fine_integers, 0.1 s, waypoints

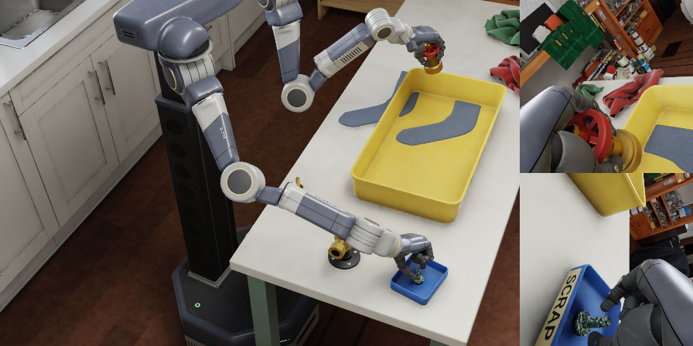R 678 -186 44, 41 -1 -91, 21 98 8, 14, tips 15 27 124, 16 67 125, 6 44 71, -10 41 63, -21 39 57. L 466 423 226, 18 25 -95, -55 -78 -31, 20, tips 15 -30 123, 21 -65 124, 4 -65 123, -13 -64 122, -28 -66 110. Base. Camera 1001 -1293 1405, -42 61 -67, 86 51 -7
67812,-18556,4353,3066,27047,511,1412,1538,2655,12405,1552,6724,12524,626,4411,7100,-964,4086,6262,-2150,3907,5656,46554,42309,22589,-27071,8597,-1423,2011,1489,-2986,12287,2149,-6492,12405,383,-6502,12310,-1267,-6411,12185,-2809,-6552,10961,0,0,0

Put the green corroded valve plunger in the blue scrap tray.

67801,-18540,4446,3190,27119,472,1474,1580,2587,12402,1535,6705,12522,626,4411,7300,-963,4091,6550,-2112,3903,5938,46491,42329,22804,-27073,8597,-1428,497,1796,-5186,11580,1967,-5136,12037,451,-6000,12136,-1270,-6476,12188,-2801,-6540,10959,3,13,7
